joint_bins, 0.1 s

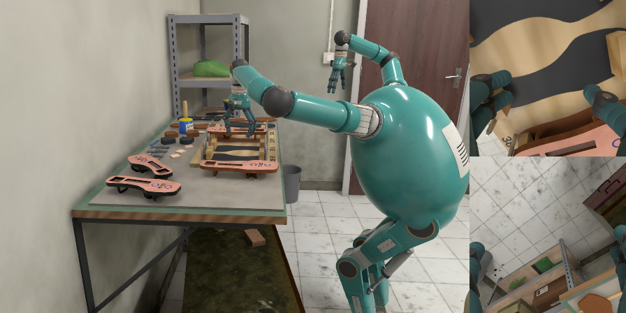R joints 148 95 -80 116 126 -109 -31, 372 -279 193, 0 0 -100, 0 100 0, 126, tips 0 -75 146, 12 74 147, -12 74 147. L joints 118 96 -70 101 -73 101 45, 480 372 100, 2 0 -100, 98 17 2, 73, tips 0 46 145, 12 -44 147, -12 -44 146. Torso joints 370. Base. Camera -352 1449 466, 59 -74 -33, -79 -62 -1

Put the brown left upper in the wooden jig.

128 128 128 128 128 128 128 255 128 128 128 128 128 128 128 128 128 126 134 128 129 129 128 146 147 128 128 128 128 128 128 128 128 128 128 128 128 128
